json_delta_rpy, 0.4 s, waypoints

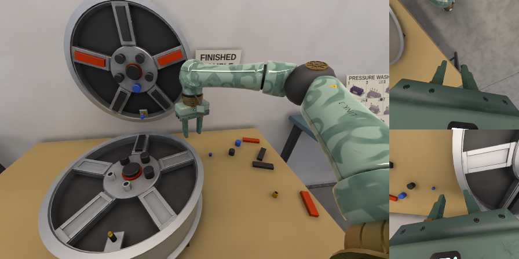R 581 -281 207, 1 1 -100, 6 100 1, 44. L 385 423 269, -1 0 -100, -28 96 0, 35. Base. Head -32 34. Camera 186 -47 530, 71 -44 -56, -52 -85 0

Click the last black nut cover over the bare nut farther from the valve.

{"right": {"position": {"x": -7.3, "y": -88.2, "z": -45.5}, "rotation": {"roll": -0.3, "pitch": 0.5, "yaw": 0.2}, "grip": 0.41}, "left": {"position": {"x": 0.1, "y": -0.3, "z": -0.3}, "rotation": {"roll": 0.1, "pitch": 0.0, "yaw": 0.0}}, "base": {"forward": 0.1, "left": 0.1, "turn_left": 0.0}}
